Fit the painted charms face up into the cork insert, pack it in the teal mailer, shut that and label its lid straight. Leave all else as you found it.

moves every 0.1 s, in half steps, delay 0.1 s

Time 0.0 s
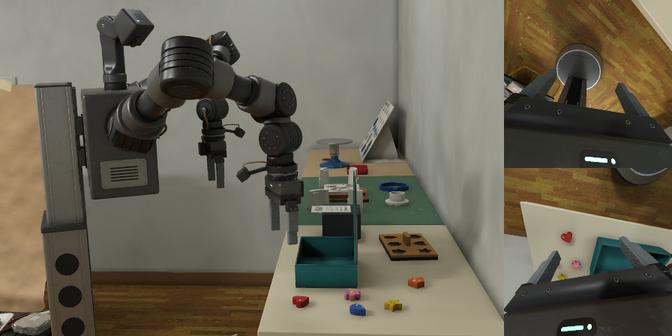C510 R514602590500600500473500596110e469507557 L471594706500600500527500404110e476498762

hold
R500496500 L500496500
R500488500e500488500 L500488500e500488500
R500474500e500474500 L500476500e500476500
R500462502e500462500 L500462502e500462500
R498452502e498454500 L498452502e498454502
R498444502e496450499 L500442500e495446503
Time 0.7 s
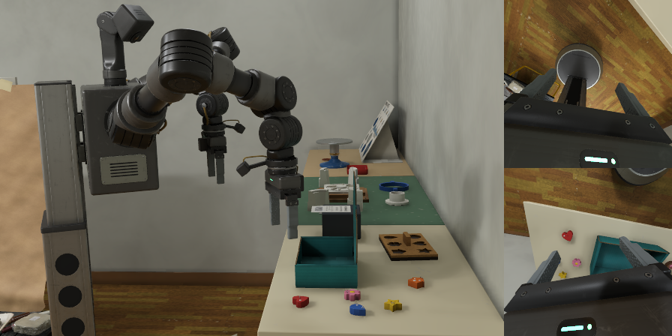C510 R514596590500600500473500596110e469501557 L471589706500600500527500404110e475492762

R500446500e498450500 L500446500e498450502
R500448500e500452500 L500450500e500452500
R500452500e500452500 L498454502e500452500
R500452500e500452500 L500452500e500452500
R500456500e502454500 L500456500e500454500
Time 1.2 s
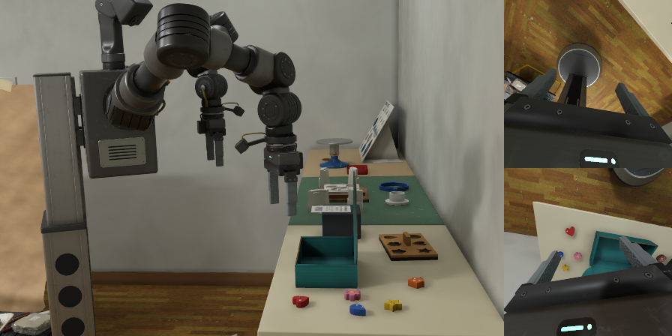C510 R514584590500600500473500596110e468489557 L471576706500600500527500404110e475480762

R500454500e500454500 L500454500e500454500
R500456500e502454500 L500456502e500456500
R500454500e500454500 L500454500e500456500
R500454500e500454500 L498456500e500456500
R500454502e500456500 L498456500e500456500
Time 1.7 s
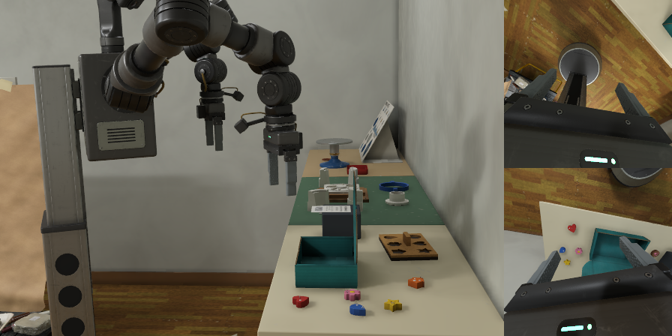C510 R514573590500600500473500596110e468478557 L471565706500600500527500404110e475469762

R500456502e500456500 L500456502e500456500
R498456502e500456500 L500456502e500456500
R500454500e500454500 L500454500e500454500
R500454500e500454500 L500456500e500454500
R500458500e502458500 L500458500e502458498
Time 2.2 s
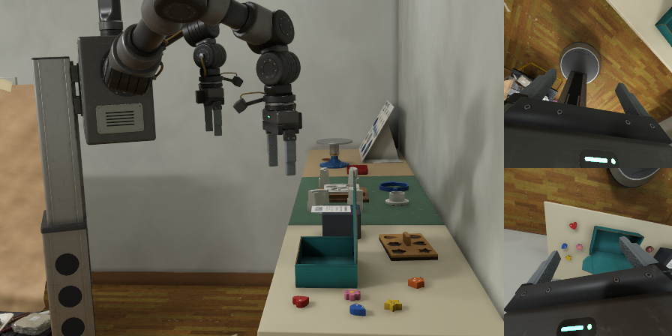C510 R514562590500600500473500596110e468467557 L471555706500600500527500404110e475458762

R500468500e504462499 L500466500e505464497
R500480500e504474499 L500478500e505476497
R500490500
hold
hold
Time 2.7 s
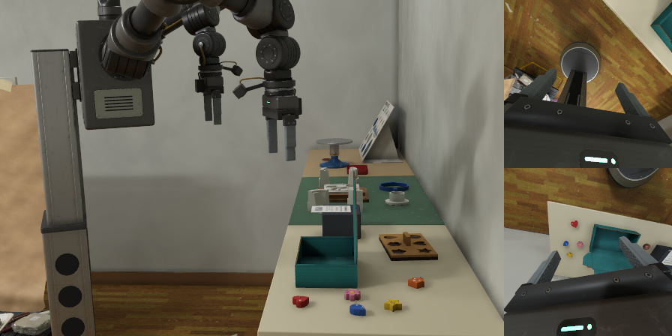C510 R514557590500600500473500596110e469462557 L471549706500600500527500404110e476454762

hold
hold
hold
hold
R498500498
R495500493500502500500
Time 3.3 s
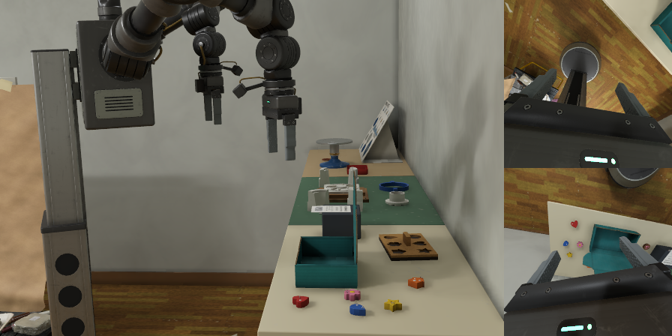C510 R514557590500600500473500596110e469462557 L471549706500600500527500404110e476453762

R494502489500504498500
R491502484500506498500e484508487
R487504480500508498500e480506486
R486506475502508500500e476506486
R484510475502510498500e471514481
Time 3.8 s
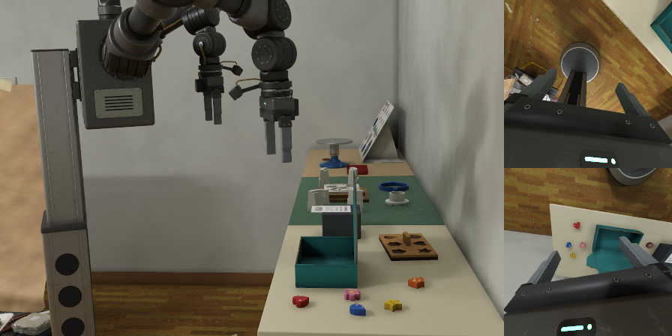C510 R512557586501600501478500598110e465464554 L471549706500600500527500404110e476453762

R482512477502510498500
R479516478502510498500
R477520478504510501500
R477524482506510501500
R476528486506510501500e470538476
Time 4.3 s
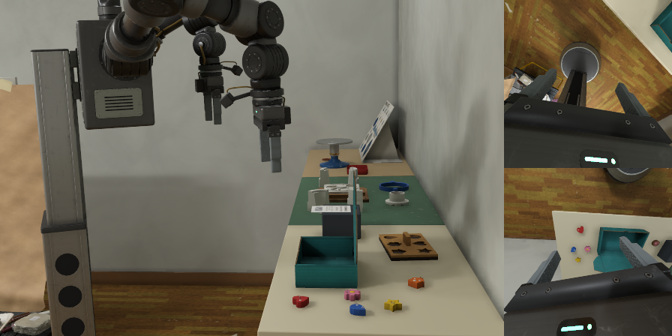C510 R507562580502600504486496599110e457470549 L471549706500600500527500404110e476453762

R475532494508510501500e472546477
R476536500508508501500e475552477
R479538506508506501500e481554480
R482540513508502503500e487556482
R484542522510500504500e494556487
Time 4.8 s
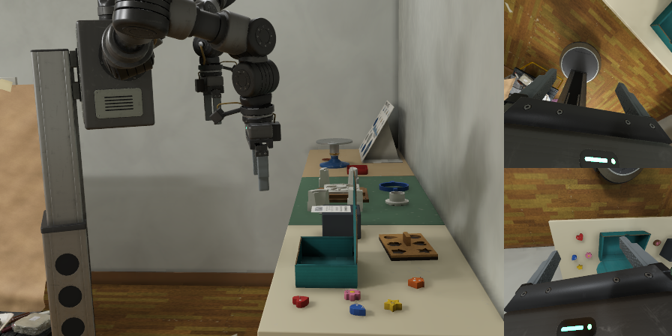C510 R502570581501599510492490599110e452481544 L471549706500600500527500404110e476453762

R487542528510498504500e501558492
R490540535508498503500e509556495
R493538539508494503500e516556499
R499534542506492501500e522548502
R503532543506490501500e530544505
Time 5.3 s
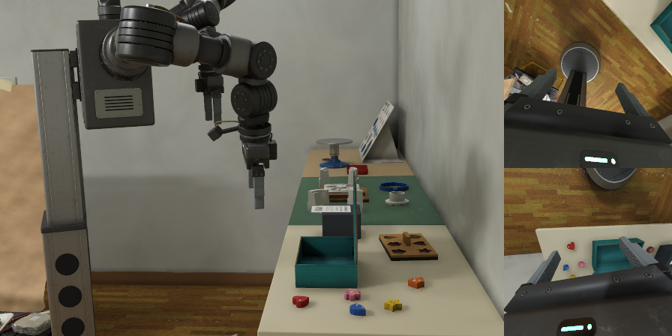C510 R500580589498598517489483598110e454494543 L471549706500600500527500404110e476453762

R504528545504488501500
R507522544502486500500
R509518540500484500500
R512512537498484500500e542520517 Le500502500
R515508533496484499500e544510516
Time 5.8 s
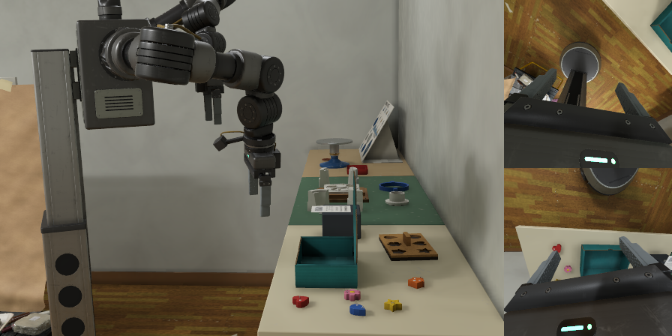C510 R502585598495598518479481596110e462502546 L471549706500600500527500404110e476453762

R517502529494484497500e546502518
R518500525492484497500e546496518
R515498517490486496500e538492517
R518494513490486496500e537488519
R517492507490488496500e532486516
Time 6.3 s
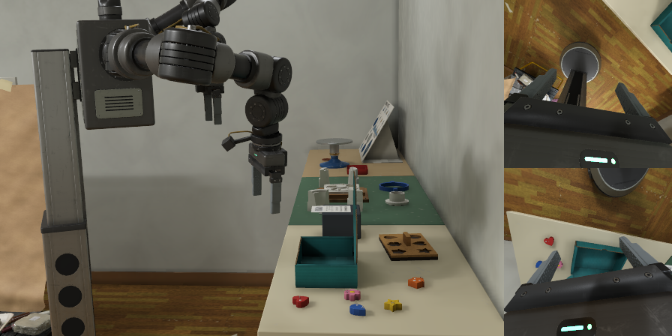C510 R506585604496599512466488593110e472501550 L471549706500600500527500404110e476453762

R518490503490488496500e528484515
R516490501490490496500e524482514
R514488498490490496500e520482512
R513490498490492496500e520482512
R511490496492494497500e514486513
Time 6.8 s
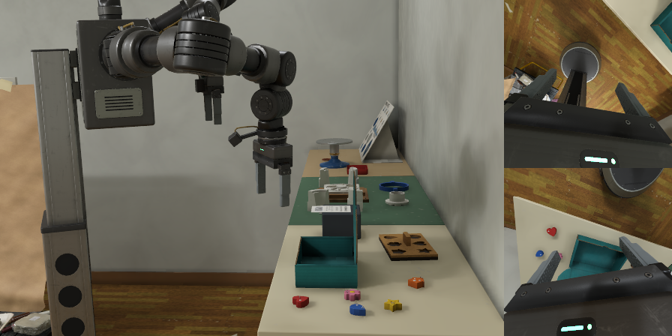C510 R510583603498600504458496591110e478497554 L471549706500600500527500404110e476454762

R509490497494496497500e511484508
R509492495496496497500
R505494497496498497500
R502498498
hold
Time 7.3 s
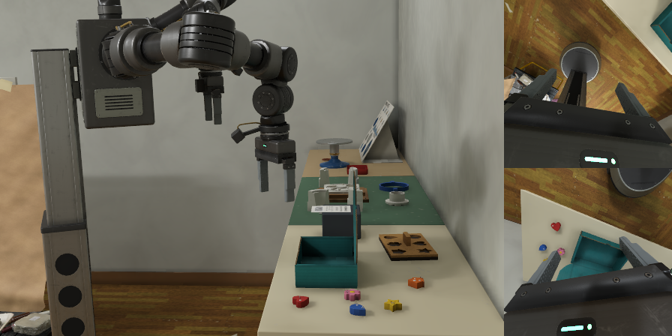C510 R511581603500600500456500590110e480495555 L471549706500600500527500404110e476453762

hold
hold
B500500499
B500500492
B500500480
R498500498 B500500466
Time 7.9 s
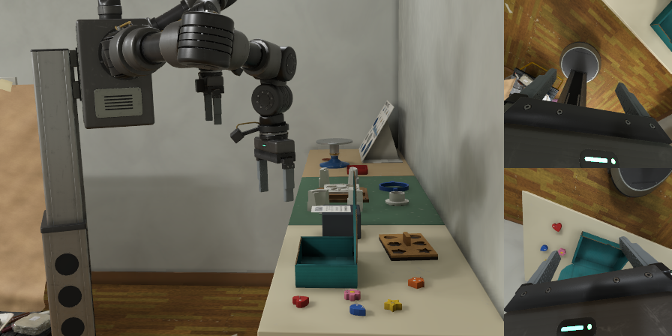C510 R509581600500600500458500591110e477495553 L472549704500600500525500403110e478453760

R497500495 B500500455
B500500444
R496500497 B500500435
L498500498 B500500428
R498500500 B500500424
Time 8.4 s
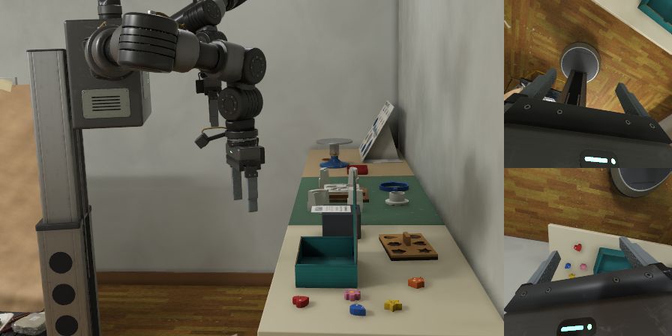C510 R487581578500600500478500597110e446495538 L472549687500600500504500400110e490453741

R498500500 B500500421
B500500420
B500500422
B500500424
B500500430
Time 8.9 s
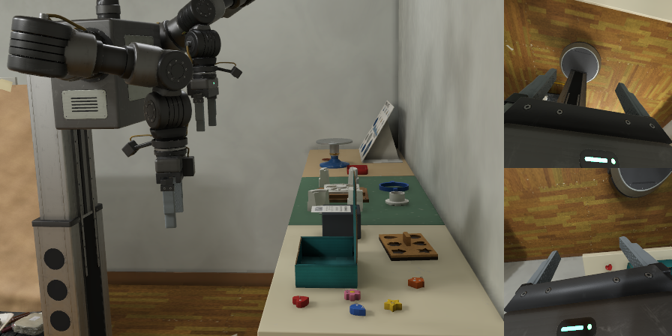C510 R451582556500600500506500600110e400495530 L468549665500600500476500403110e500453711

B500500439
B500500447
B500500459
R504498503 B500500470
L501500504 B500500483
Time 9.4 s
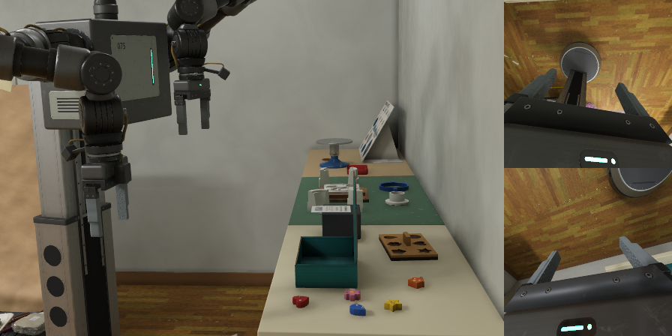C510 R426581547500600500523500597110e371495531 L462549652500600500459500409110e501453692

R506498503 L503500505 B502500495
B510500502
R504500501 B523500505
B536500506
B547500508
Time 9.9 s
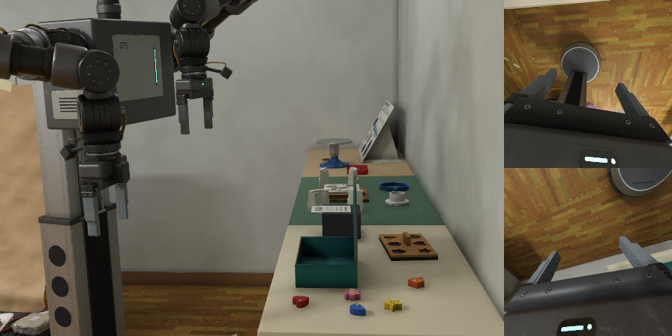C510 R433581545501600500524500597110e379495528 L468548650501600500459500409110e509453689

B555501510
B562501511
B566501510
B567500509
B566501510
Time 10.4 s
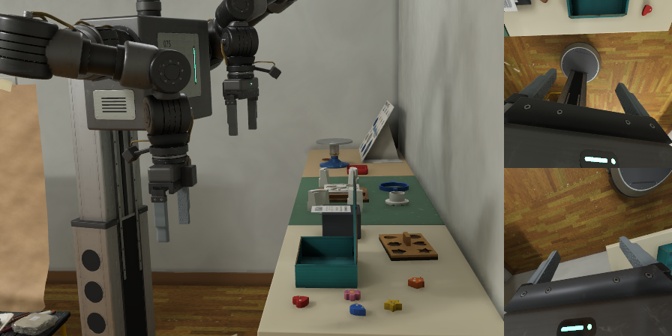C510 R469581533500600500520500598110e414495514 L500549639500600500462500407110e538453680

B561501510
B554501509
B545500505
B534500504
B521500503
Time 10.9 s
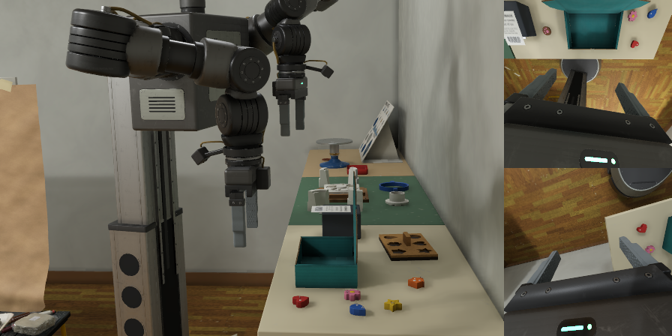C510 R498582524500600500517500598110e444495505 L527549631500600500465500406110e563453674

B509500504
B501500509
B499500522
R499498504 B499500538
R508500503 B500500551
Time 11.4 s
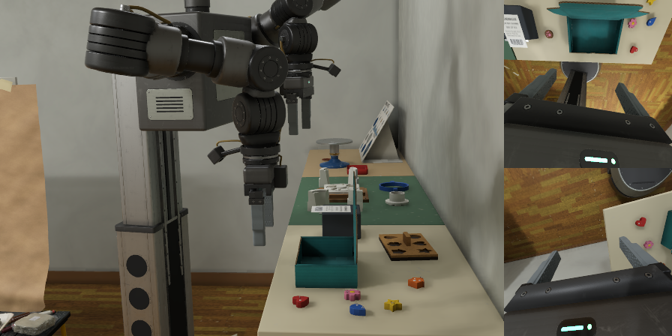C510 R507581526501600500511500599110e455495503 L529549635500600500471500404110e564453680

R510500504500498502500 B500500561
B500500570
R500498502 L499498504 B500500576
B500500577
R500498502 B500500576
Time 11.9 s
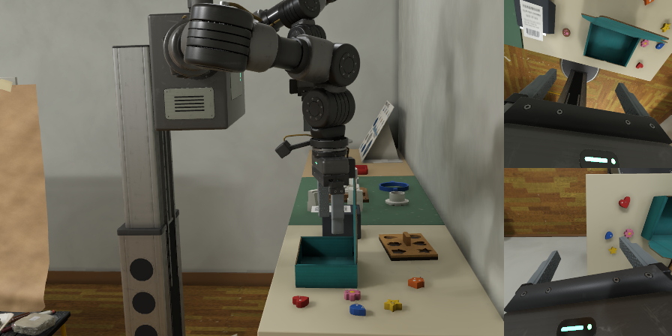C510 R541581544500600500486500599110e496495508 L535549654500600500495500400110e557453706

B500500571
B500500562
B500500552
R496500497 B500500541
L496500497 B500500526
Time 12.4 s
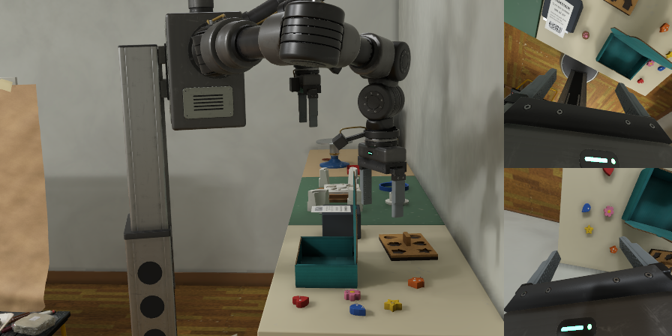C510 R565581565500600500465500594110e529495521 L536549672500600500517500401110e546453727

R496500497 B500500511
R497500495 L499500496
hold
hold
hold
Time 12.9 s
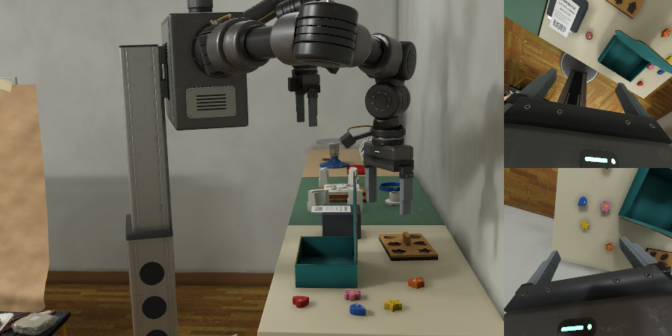C510 R567581566500600500463500593110e531495522 L535549672500600500519500402110e545453728

hold
R519522497500500500460
R536550492500500500460
R538584490500498500460
R528606491500498500460
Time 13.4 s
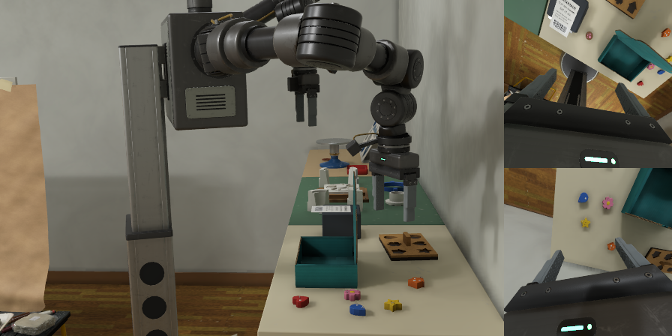C510 R572590565499600500463500593082e535497524 L535549673500600500519500402110e545453728

R501622494500498498472
R478626496e516544513
R467610500e510540510
R472590499
R484564501
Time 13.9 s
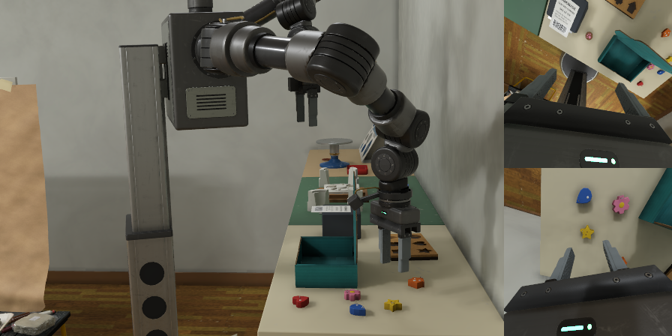C510 R569616564500600500462500593054e540508527 L535549673500600500519500402110e545453728

R492546501
R498524502
hold
R500500500
R500498500
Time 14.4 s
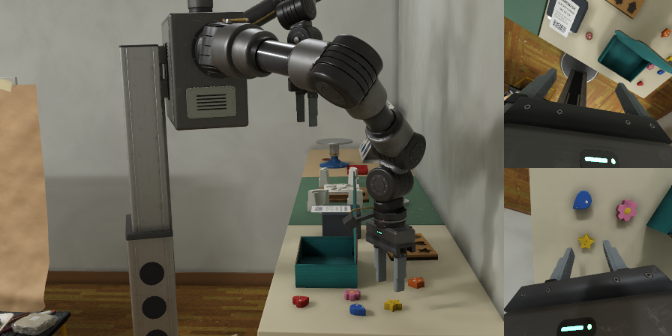C510 R568623564500600500462500592054e540511528 L535549673500600500519500402110e545453728

hold
hold
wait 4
R502522500
R504542499500500502500
R504552499
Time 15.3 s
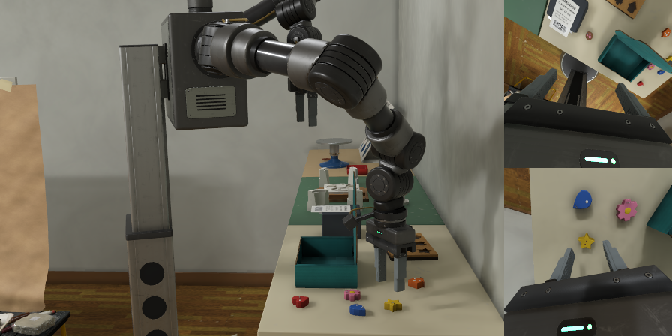C510 R568625564500600500462500592054e542513530 L535549673500600500519500402110e545453728

R504544499
R500526500
R498510500
hold
hold
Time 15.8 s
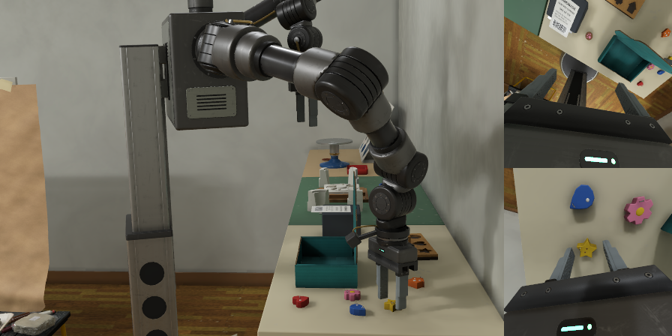C510 R568632564499600500462500592054e543516532 L535549673500600500519500402110e545453728

hold
R500500500500500500460
R500500500500500500460
R500500500500500500460
R500500500500500500460
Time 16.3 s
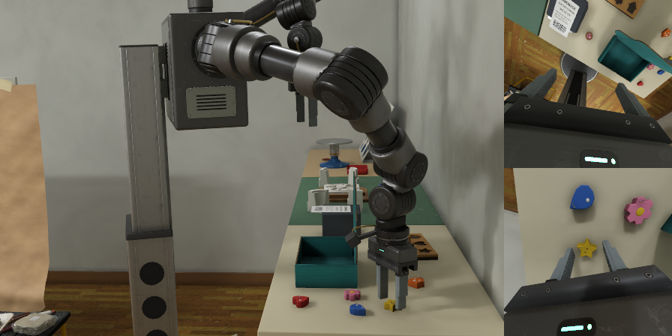C510 R568632564499600500462500592039e543516532 L535549673500600500519500402110e545453728

R500500502500500500490
R500500502500500500490
R500484502500500500490
R502456502
R515434519500496500500
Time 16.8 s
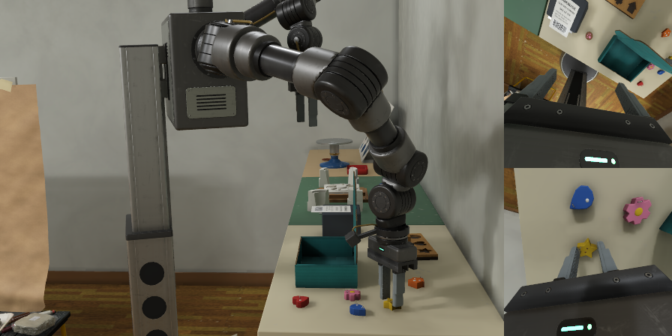C510 R569629564500600500462500593035e542514531 L536549673500600500519500402110e545453728

R535430547498490500500e529466517
R558438577498484500500e559472545
R573448596498480500500e577480568
R581456605500480502500e580486579
R581458605500480500500e578484587
